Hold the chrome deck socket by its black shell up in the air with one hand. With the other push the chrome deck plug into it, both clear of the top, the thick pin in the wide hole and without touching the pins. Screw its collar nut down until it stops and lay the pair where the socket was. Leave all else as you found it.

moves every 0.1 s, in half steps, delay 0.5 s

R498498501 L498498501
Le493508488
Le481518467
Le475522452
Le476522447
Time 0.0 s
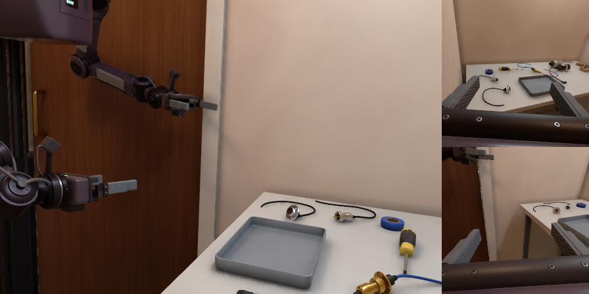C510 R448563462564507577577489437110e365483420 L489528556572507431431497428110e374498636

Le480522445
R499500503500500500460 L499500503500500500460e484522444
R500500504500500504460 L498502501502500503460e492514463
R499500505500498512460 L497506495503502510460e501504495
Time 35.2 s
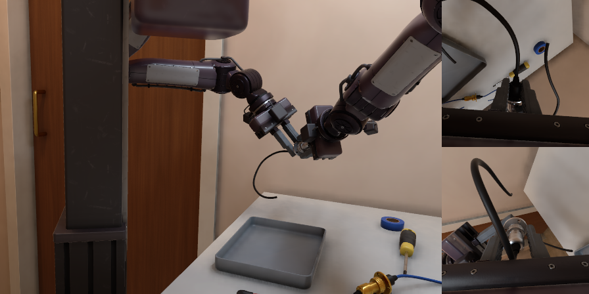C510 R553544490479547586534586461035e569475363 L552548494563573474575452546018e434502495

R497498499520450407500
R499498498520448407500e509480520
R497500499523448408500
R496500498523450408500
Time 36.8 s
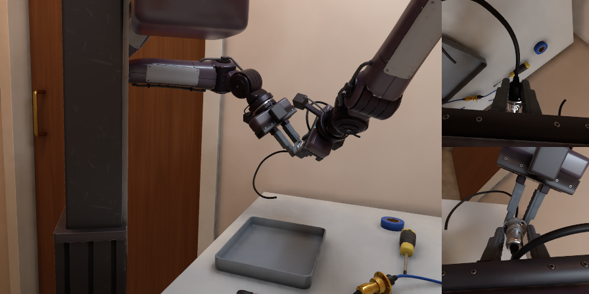C510 R553544490478547585541425552035e578457379 L552548494563573474575452546018e434502495

R497498499491524540500
R497500499483542574500
R497500499480550590500
R499498498478552594500e487532470
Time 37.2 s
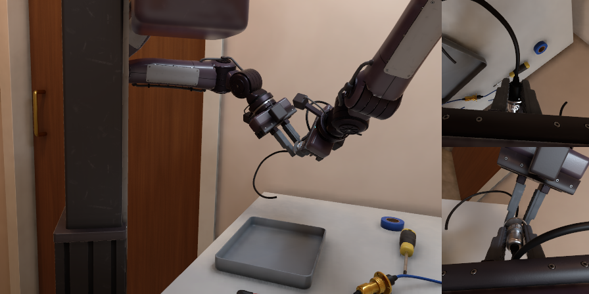C510 R553544490478547585541425552026e578457379 L552548494563573474575452546018e434502495

R499498498478552594500
R497498499477552592500
R497500499477552592500
R497500499478552594500
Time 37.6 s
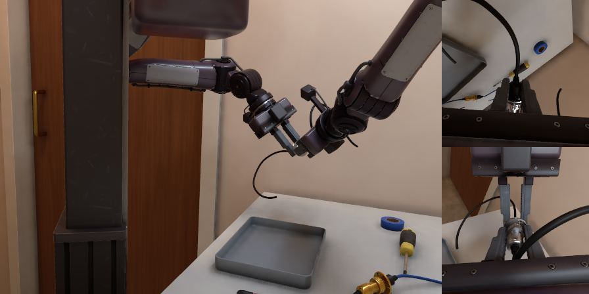C510 R552544490478547586582460542026e576462373 L552548494563573474575452546018e434502495

R499500498478552594500e483530482
R499498498477552592500
R499498498477552592500
R497498499478552594500
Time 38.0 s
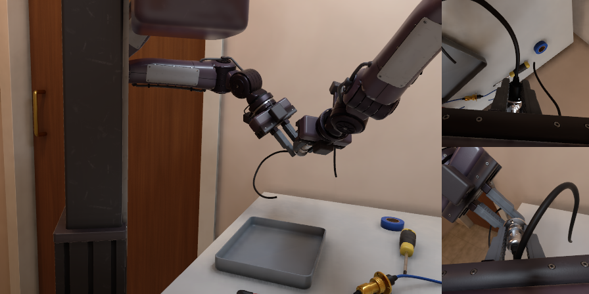C510 R553544490478547585597524511026e573467369 L552548494563573473575452546018e434502495

R497500499478552594500
R497498499480550593500e479528491
R497498499480552593500
R497498499478552594500 L499498498499500498500
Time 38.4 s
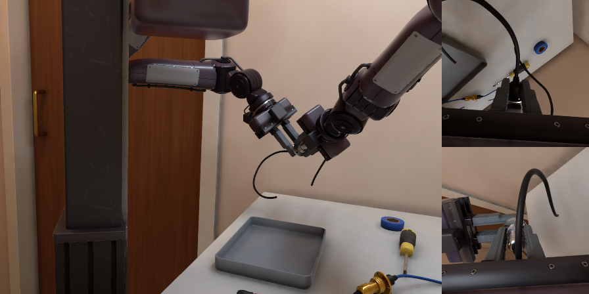C510 R553544490479548585545582465026e568476363 L552548494563573474575452546018e434502495

R497498499478550594500
R497500499478550594500
R497500499478552594500e476526498
R499500498478552594500
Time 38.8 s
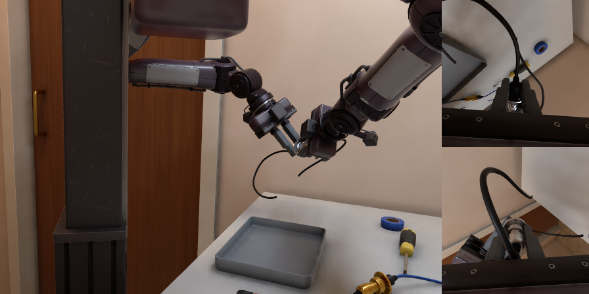C510 R552544490479547586466578448026e563483360 L552548494563573474575452546018e434502495

R500498500478552594500
R498498501478554594500
R497498499479554591500
R497500499480552593500e473524502
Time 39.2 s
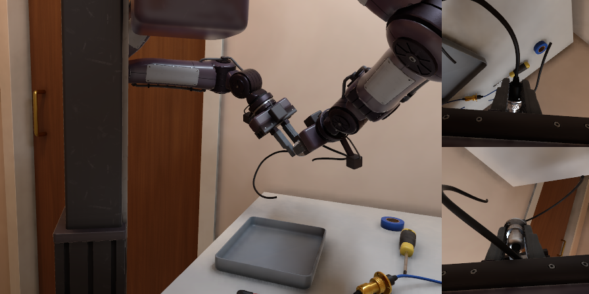C510 R552545490478548585409522465026e557490359 L552548494563573474575452545018e434502495

R497500499478552594500
R500500500478552594500
R498500501478552594500
R497500499477552592500
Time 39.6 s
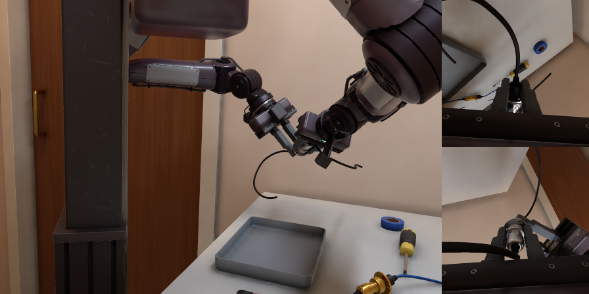C510 R553544490478548585409459500026e552495359 L552548494563573473575452545018e434502495

R497498499477552592500
R497500499478552594500e470520513
R497500499478552594500
R500500500478548586500
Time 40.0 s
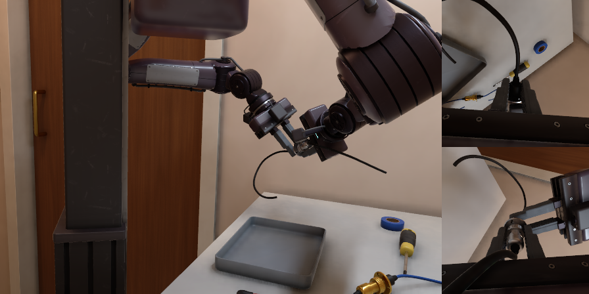C510 R553545490478547586474413541026e543502360 L552548494563573474575452546018e434502495

R497500499487530554500e471518517
R497500499
R497498499498502501500
hold
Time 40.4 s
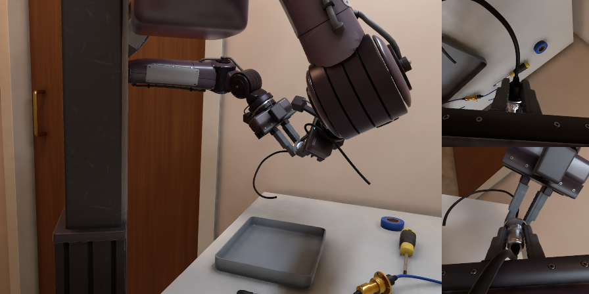C510 R552545490478547586553432551026e536507363 L552548494563573473575452546018e434502496

hold
hold
R497500499500500500510
R497500499500500500509
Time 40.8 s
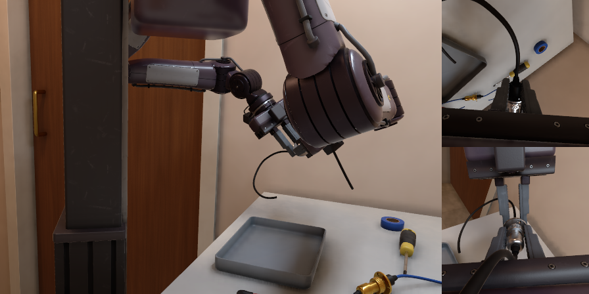C510 R552545490478547586573450546026e532509365 L552548494563573473575452546018e434502496

hold
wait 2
L496498498500500500500
R499498498500498493500
R499498498509480460500
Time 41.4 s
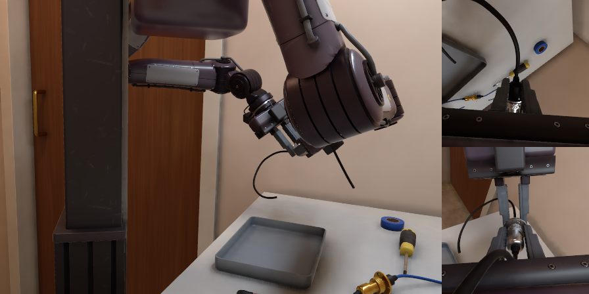C510 R552545490478547586573450546027e532509365 L552548494563573473575452546018e434502495

R499498498517460426500
R499498498522450411500
R497498499523448408500
R499500498522450406500e539474487
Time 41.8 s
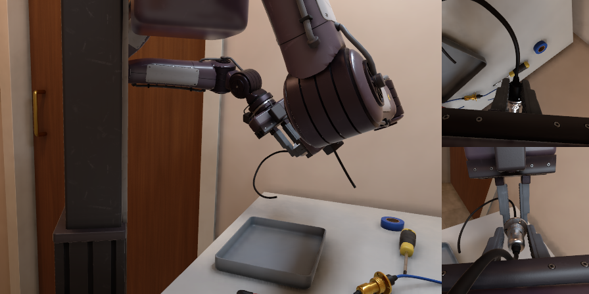C510 R552545490479547586572448546035e532509364 L552548494563573473575452546018e434502495

R497500499522450406500 L499498498
R498500497522450406500
R499498498522450406500
R499498498522450406500
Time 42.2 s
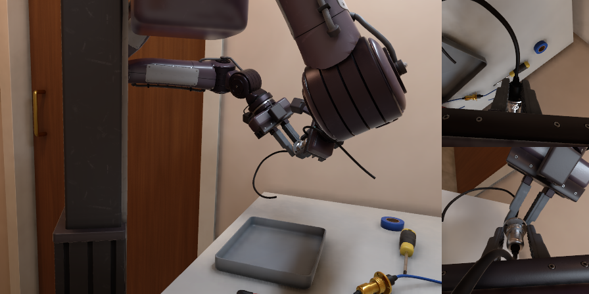C510 R552545490478547586509414550035e539505362 L552548494563573473575452546018e434502495

R497500499523450408500
R497500499521450409500e534472499
R499500498522448406500
R499498498522448406500
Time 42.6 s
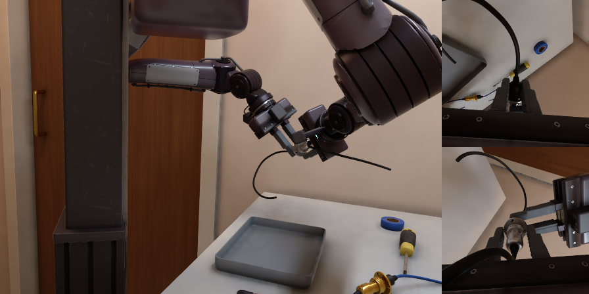C510 R552545490479547586442423528035e545501360 L552548494563573474575452546018e434502495

R499498498523450408500
R499498498523450408500
R497500499523450408500e529470506
R497498499523448408500
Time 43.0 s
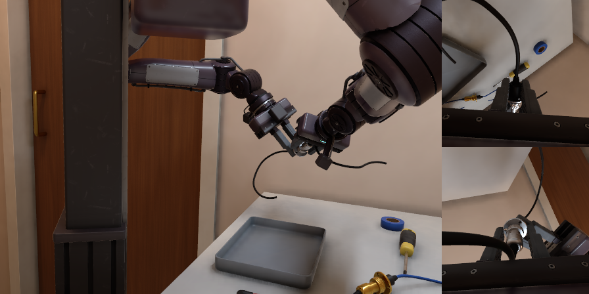C510 R552545490479547586403481487035e551495359 L552548494563573474575452546018e434502495

R497498499522448406500
R498498501522450406500
R498498501523450408500
R497498499521448409500
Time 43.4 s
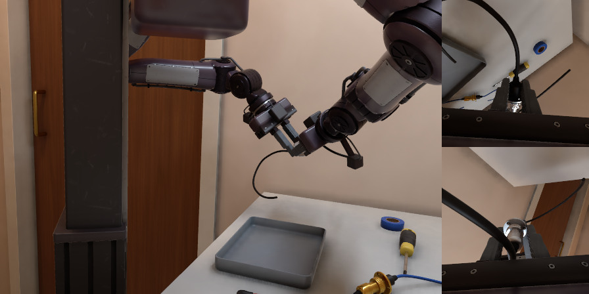C510 R552545490479547586426550454035e557489359 L552548494563573474575452546018e434502495

R497500499520448407500e527464519
R497500499522448406500
R499498498523448408500
R497498499523448408500
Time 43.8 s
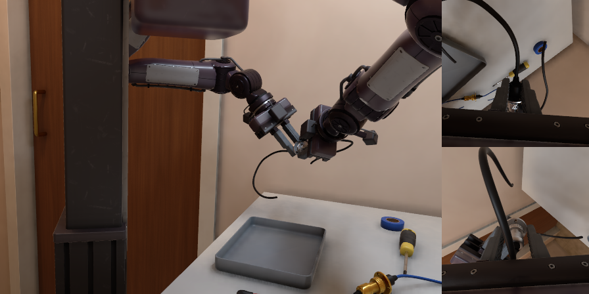C510 R552544490479547586508588454035e564481361 L552548494563573474574452546018e434502495

R497498499522450406500
R497500499522450406500e522464526
R497500499520448407500
R500498500520448407500
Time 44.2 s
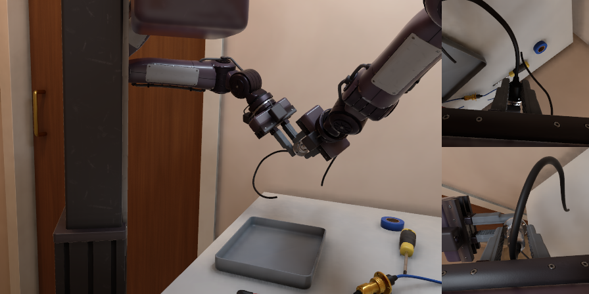C510 R552545490479547586577562485035e569474364 L552548494563573473574452546018e434501495

R497498499523450408500
R496500498523450408500
R496500498520454415500
R497498499513470446500
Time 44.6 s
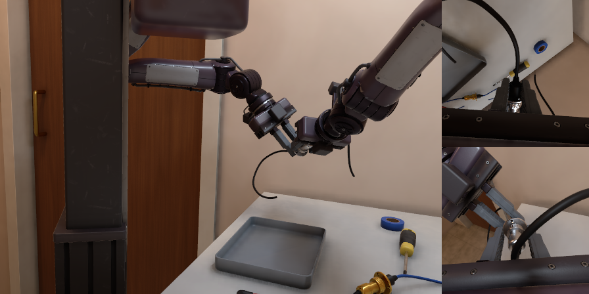C510 R552545490479547585596495527035e574467370 L552548494563573473575452546018e434502495

hold
hold
R498500497500502500486
hold
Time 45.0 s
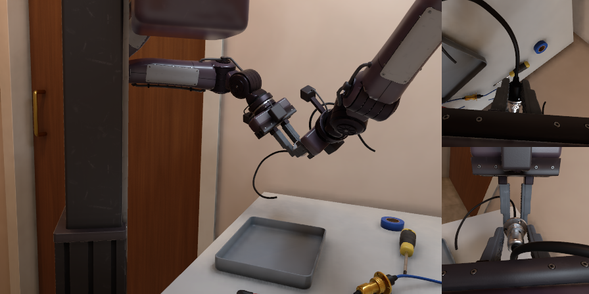C510 R552545490479547586555433550035e577460376 L552548494563573473575452546018e434502495

hold
hold
hold
hold
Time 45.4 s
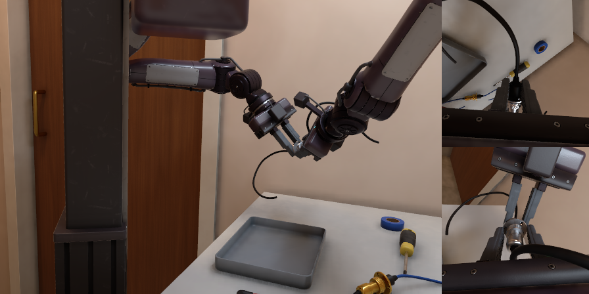C510 R553545490478547586547428551035e577459377 L552548494563573473575452546018e434502495

R497498499497504506500
R497498499490522538494e498508492
R497498499482540573500
R497498499478548589500
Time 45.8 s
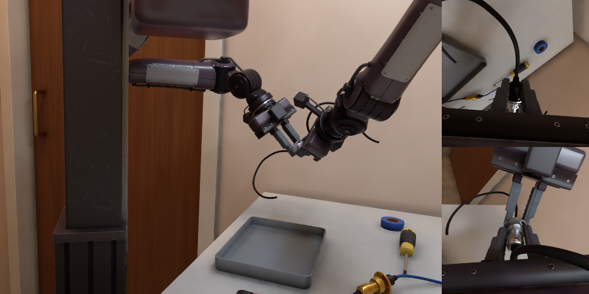C510 R552545490479546586547428551027e577459377 L552548494563573473575452546018e434502496

R499498498478552594500
R499498498480552593500
R499500498479552591500
R497498499477552592500e484530479
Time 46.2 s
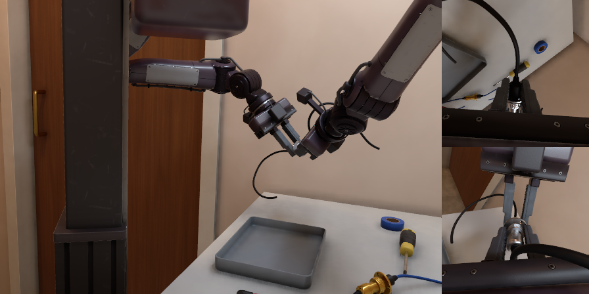C510 R552545490479547586566443548026e577460376 L552548494563573473575452546018e434502496

R497498499477552592500
R498498501479552591500
R499500498479550591500
R499500498477550592500
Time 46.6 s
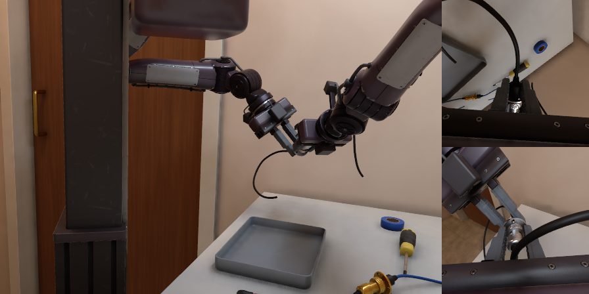C510 R552545490478547586598511519026e573468369 L552548494563573473575452546018e434502496

R499498498477550592500e481526490
R499498498478552594500
R499500498478552594500
R497500499479550591500
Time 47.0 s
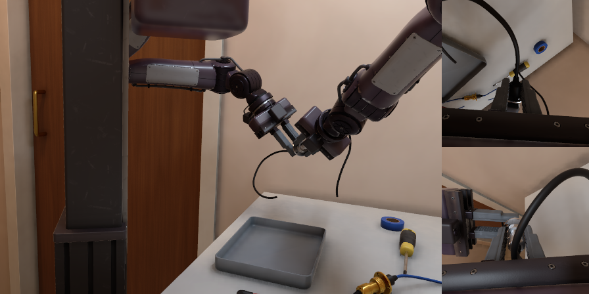C510 R552545490479547586558577473026e568477363 L552548494563573473575452546018e434502495

R499498498480550593500
R499498498478552594500e477524497
R498500501478552594500
R498500501480550593500
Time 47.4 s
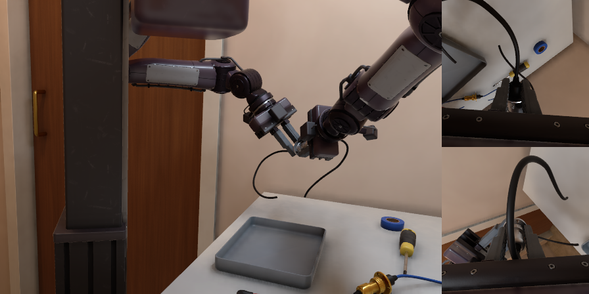C510 R552545490479547586481584449026e563484360 L552548494563573474575452546018e434502495

R497498499479550591500
R497498499479552591500
R497498499479552591500e473526502
R497500499480552593500
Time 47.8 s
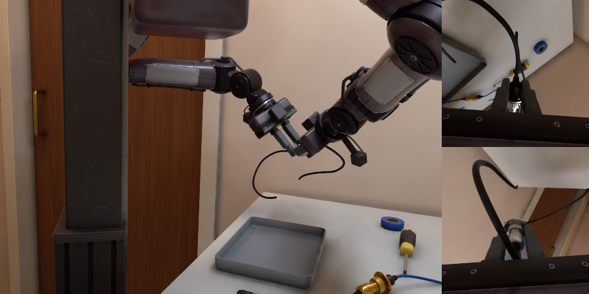C510 R552545490479548585422545456026e558488359 L552548494563573474575452546018e434501495

R498498501478552594500
R498500501477552592500
R498500501479552591500
R497500499477552592500e471522510
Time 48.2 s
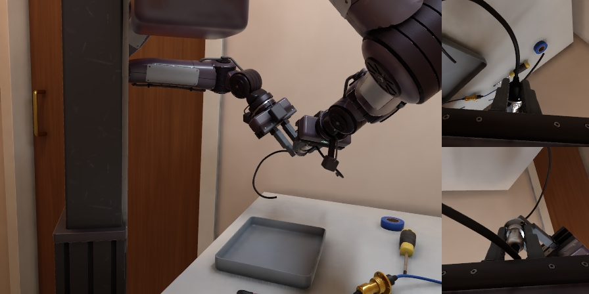C510 R552545490478547585404475490026e552495359 L552548494563573473575452545018e434501496

R497500499477552592500
R498500501477552592500
R497500499478552594500
R497500499479552591500e470520515
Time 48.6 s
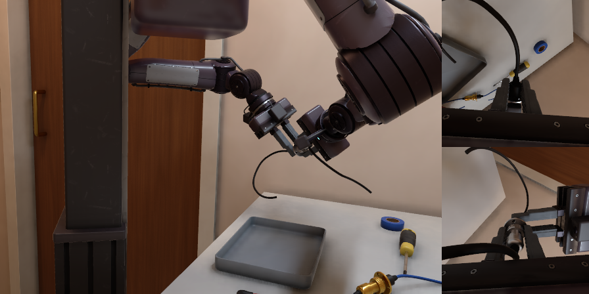C510 R552545490478547586456417534026e543502360 L552548494563573473575452546018e434502496

R497500499479548584500e465520520
R498498501487530554500
hold
hold
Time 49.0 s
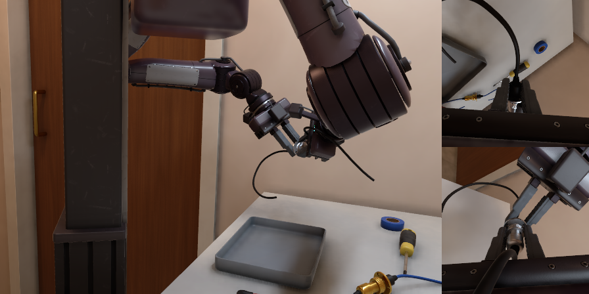C510 R552545490478547586535422552026e536507363 L552548494563573473575452546018e434502496

hold
hold
R497500499500500500510
R497500499500500500509
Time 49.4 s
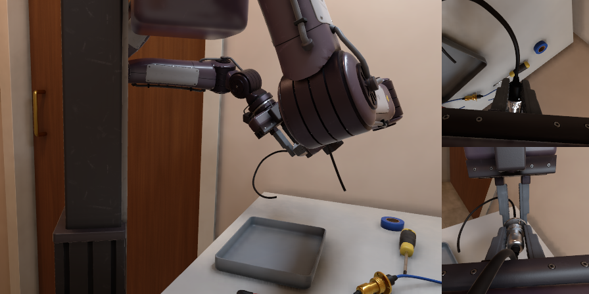C510 R552545490479547586574450546026e531510366 L552548495563573473575452546018e434502496

hold
hold
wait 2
R499498498501496490500
R499498498510478457500
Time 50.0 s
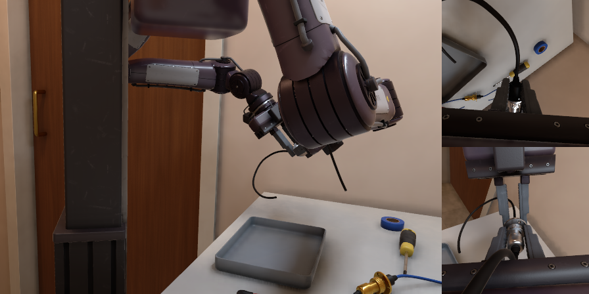C510 R552545490478547586574450546027e531510366 L552548494563573473575452546018e434502496

R499498498518460427500
R497498499522452414500
R497498499522452411500
R497500499520452410500
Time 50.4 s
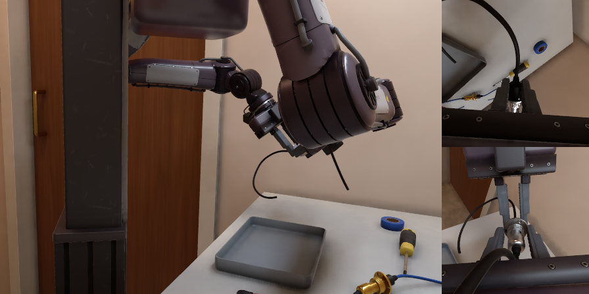C510 R552545490479547586571448547035e531509366 L552548494563573473575452546018e434502495

R499500498520452410500
R499498498521452412500
R498498497521450412500e536474491
R497498499522450411500
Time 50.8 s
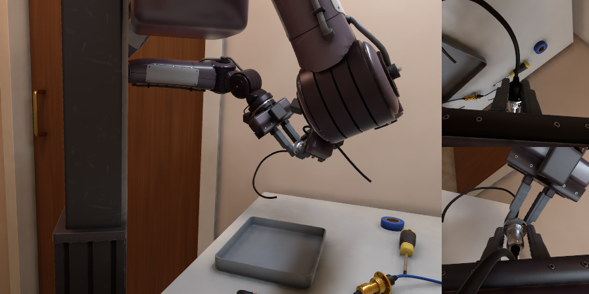C510 R552545491479547586520416551035e536507363 L552548494563573473575452546018e434502495

R499500498522452411500
R497500499521452412500
R497500499521452412500e533472497
R499500498522452411500
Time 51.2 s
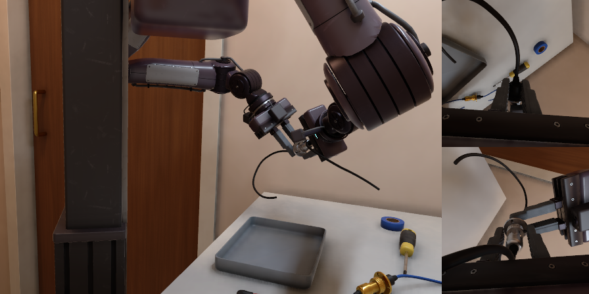C510 R552545490478547585438426525035e544501360 L552548494563573474575452546018e434502495

R499498498522450411500
R497498499522450411500
R499498498522452411500
R497498499522452411500
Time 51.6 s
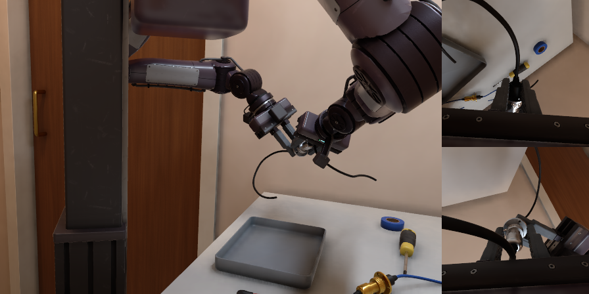C510 R552545490479548585403482486035e551495359 L552548494563573474575452546018e434502495

R498498501521450412500e530470508
R498500501521450412500
R498500501522452411500
R497498499521452412500
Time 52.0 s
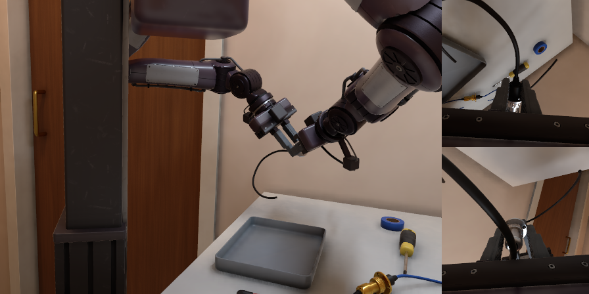C510 R552545490479547586426549455035e557490359 L552548495563573474574452546018e434502495

R497498499521450412500e527466515
R497498499521450412500
R497500499521450412500
R498498501522450411500
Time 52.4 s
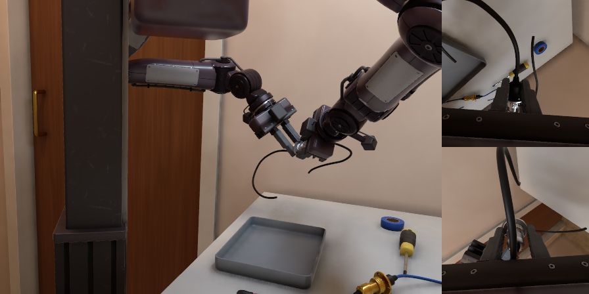C510 R552545490479547586484585449035e561485360 L552548494563573474574452547018e434502495

R498498501522452411500
R497498499521452412500e522466522
R497498499521450412500
R497498499521450412500
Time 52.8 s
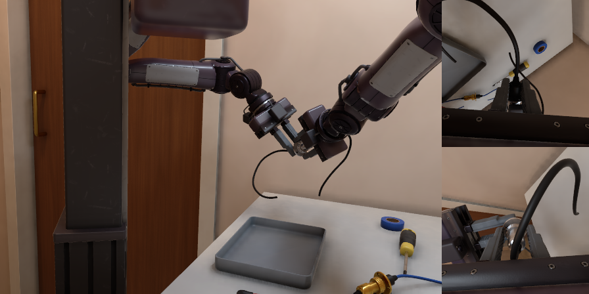C510 R552545490479548585558577472035e567479362 L552548494563573474574452547018e434501495

R499500498521452412500
R497498499521452412500
R497500499519456420500e515468530
R497500499511474452500
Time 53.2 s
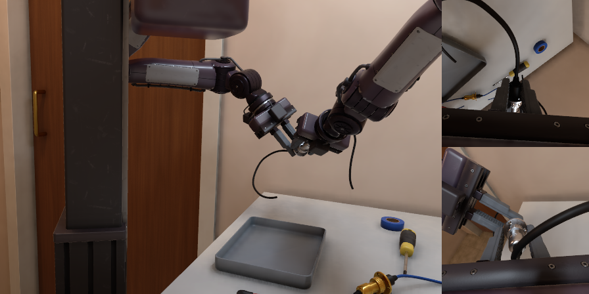C510 R552545490479547586598515516035e572470368 L552548494563573473575452546018e434501495

hold
hold
R498498497500500500486
hold
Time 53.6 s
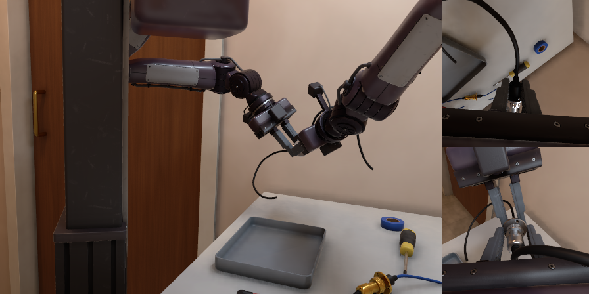C510 R552545490478547586574451546035e575463373 L552548494563573473575452546018e434501495

hold
hold
hold
hold
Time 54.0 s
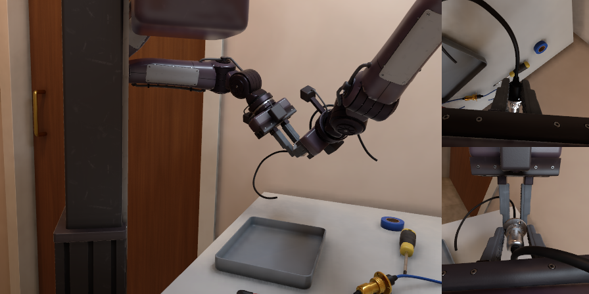C510 R552545490478547586569445547035e576463374 L552548494563573473575452546018e434502495

R497498499
hold
R497498499498506508494
R497498499489524541500
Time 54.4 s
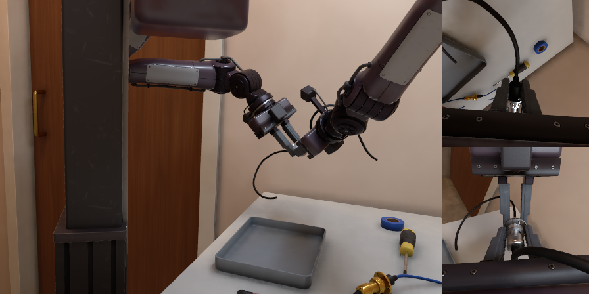C510 R552545490478547586569445548026e576463374 L552548494563573473575452546018e434502495

R497500499482540573500
R497500499480548585500
R499498498479550588500
R499498498479550588500
R497500499478550586500e484528484
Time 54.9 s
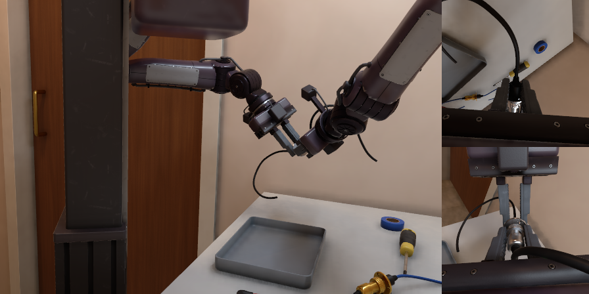C510 R552545490478547585579457544026e575464372 L552548494563573473575452546018e434502495

R497500499478550586500
R498500501479548588500
R499498498478548589500
R499498498478548589500
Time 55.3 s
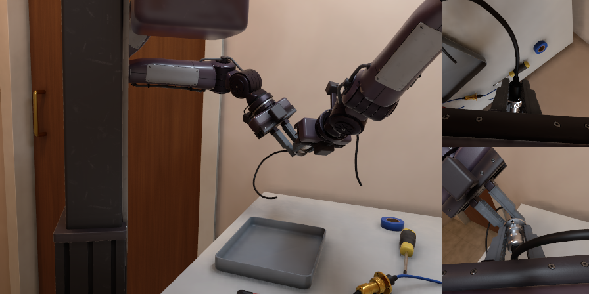C510 R552545490478547586596524511026e571472366 L552548494563573473575452546018e434502496

R497500499479550588500
R497500499479550588500e479526491
R499498498479548588500
R500498500479548588500
